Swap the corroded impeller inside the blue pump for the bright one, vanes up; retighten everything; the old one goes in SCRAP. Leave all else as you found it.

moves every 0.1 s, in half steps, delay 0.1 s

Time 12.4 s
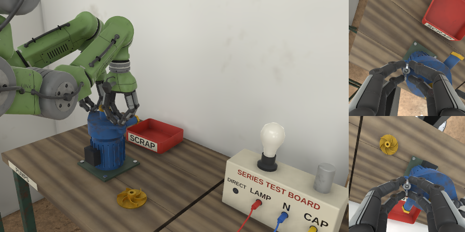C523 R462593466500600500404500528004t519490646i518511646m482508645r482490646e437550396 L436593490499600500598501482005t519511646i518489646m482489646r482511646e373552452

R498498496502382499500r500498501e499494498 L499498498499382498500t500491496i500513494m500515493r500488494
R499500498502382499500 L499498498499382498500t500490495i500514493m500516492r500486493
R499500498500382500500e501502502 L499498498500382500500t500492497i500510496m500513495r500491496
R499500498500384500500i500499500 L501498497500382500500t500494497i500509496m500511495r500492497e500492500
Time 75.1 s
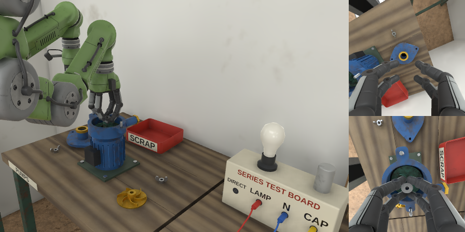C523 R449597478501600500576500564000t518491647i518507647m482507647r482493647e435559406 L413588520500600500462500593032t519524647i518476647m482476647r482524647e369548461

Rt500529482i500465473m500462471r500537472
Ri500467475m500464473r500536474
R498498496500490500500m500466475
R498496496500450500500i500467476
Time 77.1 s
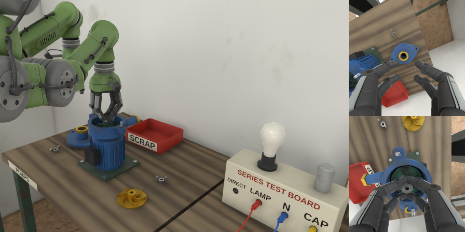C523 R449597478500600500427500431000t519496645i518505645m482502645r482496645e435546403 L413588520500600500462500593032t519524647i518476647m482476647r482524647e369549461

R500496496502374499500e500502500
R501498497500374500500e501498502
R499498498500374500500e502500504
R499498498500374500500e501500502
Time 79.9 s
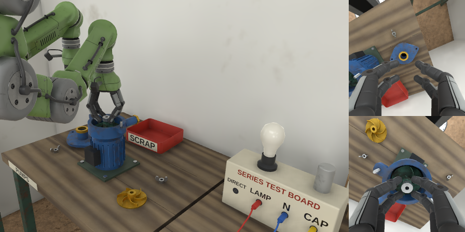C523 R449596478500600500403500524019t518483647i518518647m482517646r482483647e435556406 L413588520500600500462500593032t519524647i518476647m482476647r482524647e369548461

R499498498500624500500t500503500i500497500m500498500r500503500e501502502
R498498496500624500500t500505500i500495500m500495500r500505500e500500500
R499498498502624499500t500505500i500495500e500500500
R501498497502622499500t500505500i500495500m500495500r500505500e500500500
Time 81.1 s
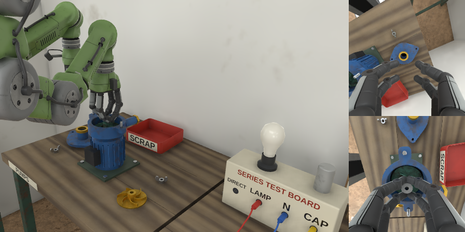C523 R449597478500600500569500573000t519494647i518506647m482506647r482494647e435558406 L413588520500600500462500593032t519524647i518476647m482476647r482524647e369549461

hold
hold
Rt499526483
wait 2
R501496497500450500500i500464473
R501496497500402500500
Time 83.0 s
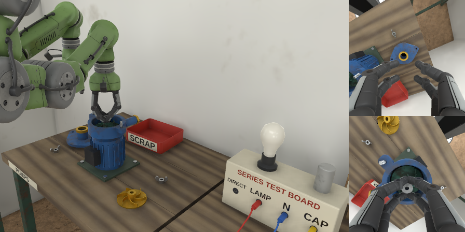C523 R449596478500600500404500473000t519497645i518506646m482505646r482496645e435547403 L413588521500600500462500593032t519524647i518476647m482476647r482524647e369549461

R501498497500376500500e500496500
R501498497502378499500e500504500
R501498497500378500500
R501496497500376500500e501502502 Le501498502
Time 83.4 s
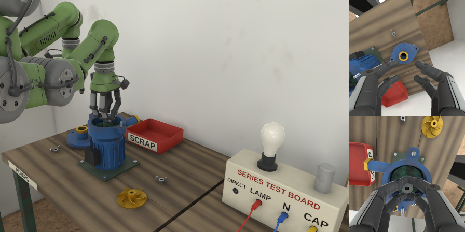C523 R449596478500600500449500414000t519497645i518506646m482505646r482496645e435546403 L413588521500600500462500593032t519524647i518476647m482476647r482524647e369549461

R501496497500376500500
R501498497502376499500
R501498497502376499500
R501498497500376500500
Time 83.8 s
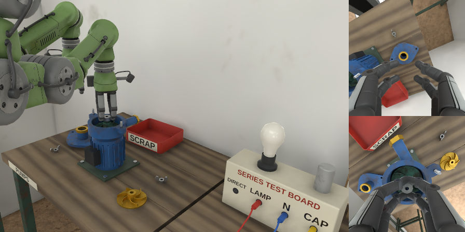C523 R449596478500600500543500410000t519497645i518505646m482505646r482496645e434545403 L413588521500600500462500593032t519524647i518476647m482476647r482524647e369548461

R501498497500376500500
R501498497500376500500
R501500497500378500500
R501498497500386500500
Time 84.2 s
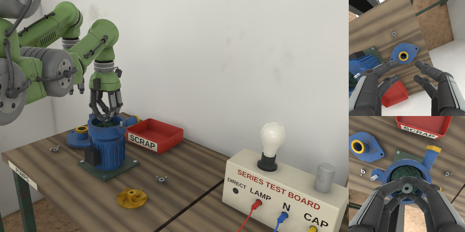C523 R449596478500600500597500476000t519497645i518505646m482504646r482496645e434540403 L413588521500600500462500593032t519524647i518476647m482476647r482524647e369548461

R501492497500426500500
R501486497500468500500
R499482498
R499478498t500530478i500457464m500459466r500542466
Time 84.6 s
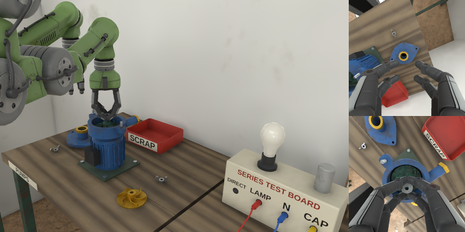C523 R449595478500600500598500520000t519497645i518505646m482505646r482496645e434540403 L413588520500600500462500593032t519524647i518476647m482476647r482524647e369548461

R497470497t500525484i500462473m500464474r500536474
R498468496
R499478498
Ri500462472
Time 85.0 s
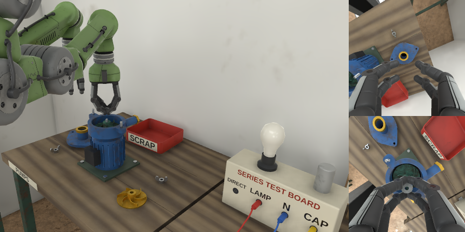C523 R449590478500600500598500520000t519497646i518506647m482505646r482496646e434539403 L413588520500600500462500593032t519524647i518476647m482476647r482524647e369548461

hold
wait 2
R498498496
R501498493500502500500 L502498495
R519496474500514500500 L520496473503500492500
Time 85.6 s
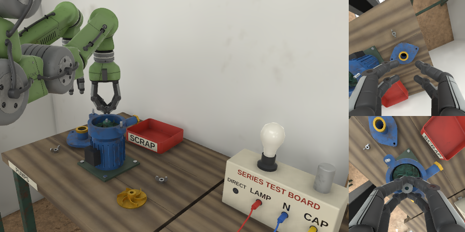C523 R449589478500600500598500519000t519497646i518506647m482505646r482496646e435539404 L413588520500600500462500593032t519524647i518476647m482476647r482524647e369548461

R543492449500528500500 L544492447506500484500
R566490423500542500500 L567488420511500475500
R581492405500550500500t499529481i500458467m500460469r500540469 L581486403512500470500
R589498397500554500500t499531477i500455461m500457463r500543463 L586488396512500468500
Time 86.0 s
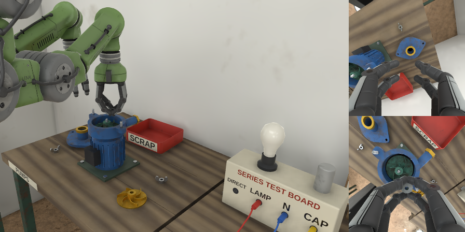C523 R457588470500600500600500502000t519497646i518506647m482505646r482496646e436542398 L421587512510599504462500592032t519524647i518476647m482476647r482524647e367551455

R590504399500556500500t499534474i500452456m500454458r500546458 L589492397512500468500
R589510401497556499500 L588500400512502468500
R584514406497554499500 L584510406510502469500
R568514422497544499500 L569514421507500472500
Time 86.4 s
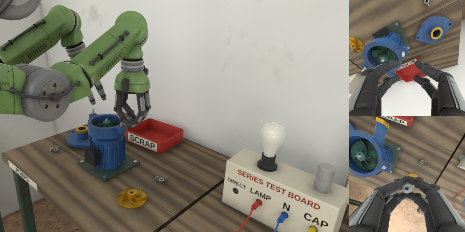C523 R475588450499600501594501465000t519497645i518505647m482505646r482496645e436546387 L440585492531594514462499593032t519524647i518476647m482476647r482524647e362558445

R550510441499532498500 L550514441506500480500
R527506468499518498500 L525510469503500488500
Rt499530479i500457464m500459466r500542466 L508504488
R499498498t499525484i500462472m500464474r500536474
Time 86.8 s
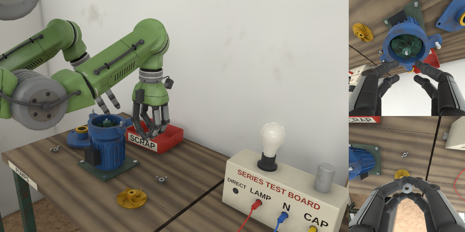C523 R487591438499600501582501443000t519497645i518506647m482505646r482496645e436548383 L452588480544588518462500592032t519524647i518476647m482476647r482524647e358562441

hold
hold
hold
hold
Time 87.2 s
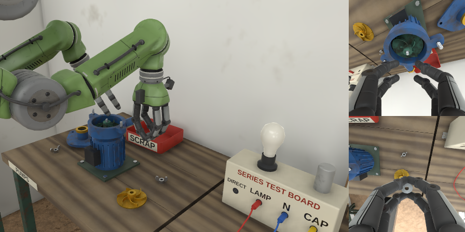C523 R487591438500600500582500443000t519497646i518506647m482505646r482496646e436548383 L452588479545588518462500593032t519524647i518476647m482476647r482524647e358562441

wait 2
R496500500 L498500501
L496500502
hold
Re508522507
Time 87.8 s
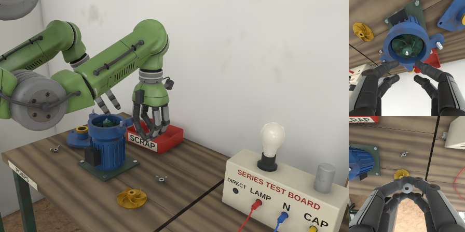C523 R486591438500600500582500443000t519497646i518506647m482505646r482496646e435548383 L452588480545588518462500593032t519524647i518476647m482476647r482524647e358562441

Re508522507
Re505520506 Le500498500
L499498498
L499500498e495488498
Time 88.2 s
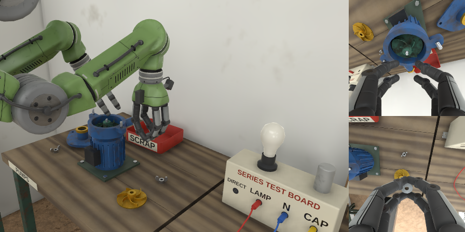C523 R486591438500600500582500443000t519497646i518506647m482505646r482496646e436550384 L452588480545588518462500593032t519524647i518476647m482476647r482524647e358562441

Re500494500 L499510498e492492497
R497498499 L497526497
L497536497
L499532498502500499500
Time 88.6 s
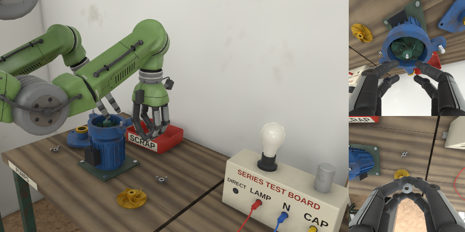C523 R486591438500600500582500443000t519497646i518506647m482505646r482496646e436551384 L452592480545588518462500593032t519524647i518476647m482476647r482524647e357561441

L498534501
L499530498
L497518499
hold
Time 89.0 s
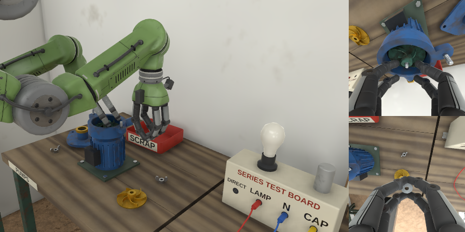C523 R486591438500600500582500443000t519497646i518506647m482505646r482496646e436550384 L452598480545588518462500593032t519524647i518476647m482476647r482524647e355563440

hold
Lt500497500i500503500m500503500r500497500
Lt500495500i500505500m500505500r500495500
Lt500495500i500505500m500505500
Lt500495500i500505500m500505500r500495500
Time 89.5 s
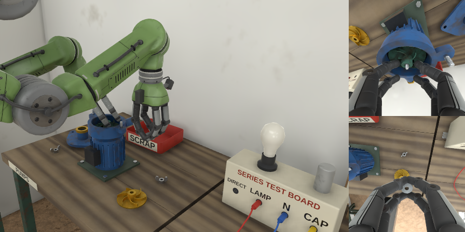C523 R486591438500600500582500443000t519497646i518506647m482505646r482496646e436550384 L452598480545588518462500593028t519522647i518478647m482478647r482522647e355564440

Lt500495500i500505500m500505500r500495500
Lt499500500i500501500m500505500r500495500
Lt500501500m500505500r500495500
Lm500505500r500495500
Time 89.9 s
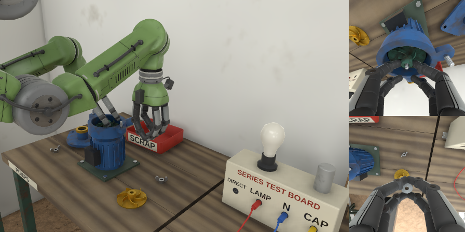C523 R486591438500600500582500443000t519497646i518506647m482505646r482496646e436550384 L452598480545588518462500593021t518518647i518481647m482484647r482516647e355564440

Lm500505500r500495500
Lm500505500r500495500
Lm500505500r500495500
Lm500505500r500495500
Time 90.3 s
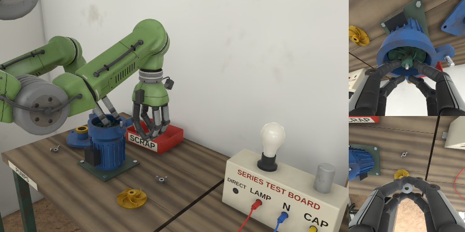C523 R486591438500600500582500443000t519497646i518506647m482505646r482496646e436550384 L452598480545588518462500593023t519519647i518481647m482489647r482510647e355564440

Lt500499500i500502500m500503500r500497500
Lt500484494i500522491m500519490r500481490
Lt500470485i500540476m500536473r500464473
Lt500462476i500550462m500545458r500455458
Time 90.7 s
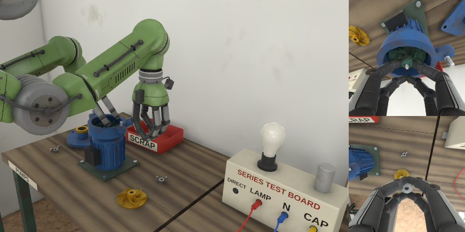C523 R486591438500600500582500443000t519497646i518506647m482505646r482496646e436550384 L452598480545588518462500593018t519517646i518483647m482495646r482505646e355564440

Lm500544460r500456460
Li500550463
Lm500544461r500456461
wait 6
L498482496e503482501
L498466496
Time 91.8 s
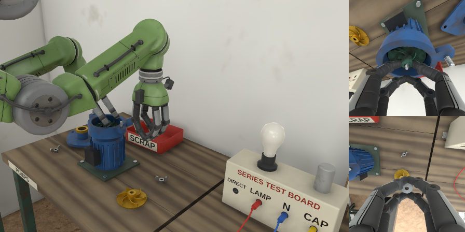C523 R486591438500600500582500443000t519497646i518506647m482505646r482496646e436550384 L452598480545588518462500593016t519516646i518483646m482496645r482504645e355564440

L497454497
L497452497
L499450498
L499454498
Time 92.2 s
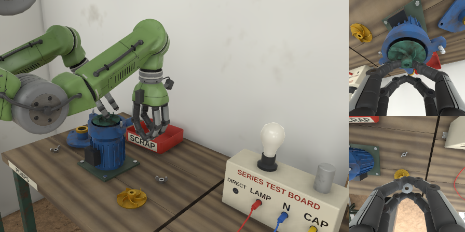C523 R486591438500600500582500443000t519497646i518506647m482505646r482496646e436550384 L452590479545587519462500593016t519516646i518483646m482496645r482504645e356560440

L497470499
hold
hold
hold
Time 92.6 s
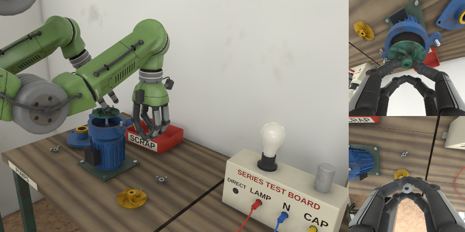C523 R486591438500600500582500443000t519497646i518506647m482505646r482496646e436550384 L452585480545588519462500593016t519516646i518483646m482496645r482504645e357558441

hold
L499498498
L499500498
hold
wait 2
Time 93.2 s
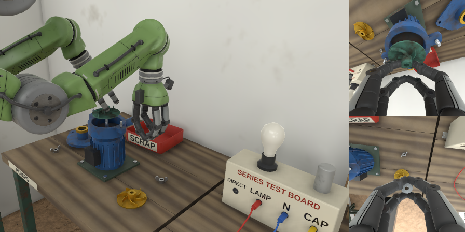C523 R486591438500600500582500443000t519497646i518506647m482505646r482496646e436550384 L452586480545588518462500593016t519516646i518483646m482496645r482504645e357558441

L517490523
L538482549
L558478572
L566484584
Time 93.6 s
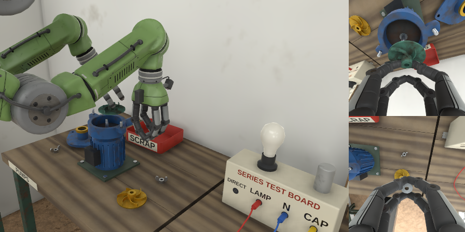C523 R486591438500600500582500443000t519497646i518506647m482505646r482496646e436550384 L457584486545588518462500593016t519516646i518483646m482496645r482504645e362557443

L572488592
L572496592
L569514587
L561536580
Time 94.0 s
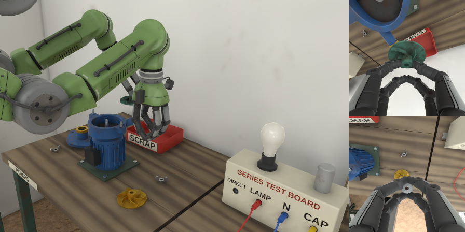C523 R487591438500600500582500443000t519497646i518506647m482505646r482496646e436550384 L472583505544588518462500593016t519516646i518483646m482496645r482504645e379553455

L551564567
L541586554
L534600544
L530598541
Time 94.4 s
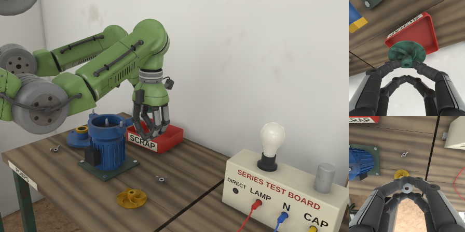C523 R486591438500600500582500443000t519497646i518506647m482505646r482496646e436550383 L483598518544588518462500593016t519516646i518483646m482496645r482504645e390552464

L525584535
L519562526
L509534514
hold
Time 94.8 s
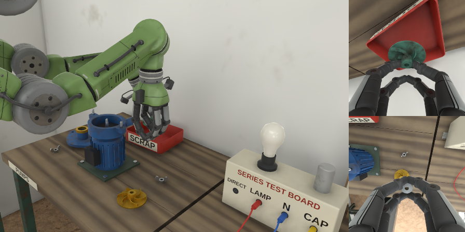C523 R487591438500600500582500443000t519497646i518506647m482505646r482496646e436550383 L488614525544588518462500593016t519516646i518483646m482496645r482504645e396552469

hold
hold
hold
L499498498
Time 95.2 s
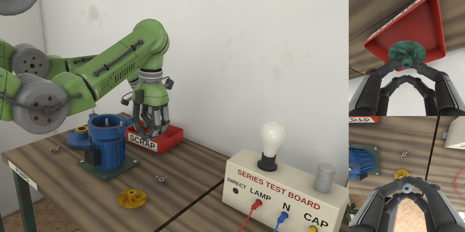C523 R486591438500600500582500443000t519497646i518506647m482505646r482496646e436550383 L488614525545587518462500593016t519516646i518483646m482496645r482504645e396553470

hold
hold
L497524499
L497550497
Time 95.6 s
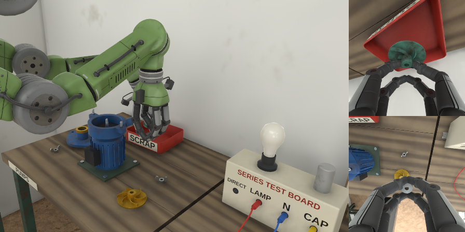C523 R487591438500600500582500443000t519497646i518506647m482505646r482496646e436550383 L488615525545588518462500593016t519516646i518483646m482496645r482504645e397552470

L497566497t499465478i501550462
L497560499
L497550499500500500500
L497538497
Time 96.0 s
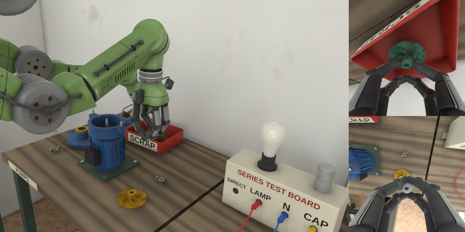C523 R486591438500600500582500443000t519497646i518506647m482505646r482496646e436550383 L488626525545588518462500593016t518516646i518483646m482496645r482504645e398554471

L497520497
hold
hold
hold
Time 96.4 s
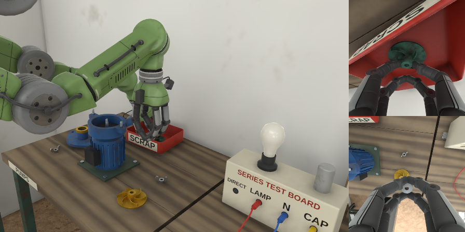C523 R486591438500600500582500443000t519497646i518506647m482505646r482496646e436550383 L488632525545588518462500593016t518516646i518483646m482496645r482504645e399554471

hold
R519500484500510500500 L497500499t501472485i500541475m500536473r500464473
R542500467500520500500 Lt500490496i500516494m500514493r500486493
R565498450500532500500 L497498499t500501500i500500501m500500501r500500501
